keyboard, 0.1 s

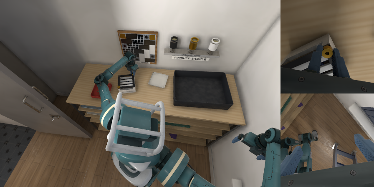R 484 772 143, 0 100 0, 75 0 -67, 110. L -135 950 844, 0 100 0, 81 0 -58, 21. Base. Camera 1055, -6 84 55, 100 7 0

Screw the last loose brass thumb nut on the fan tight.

L> x21
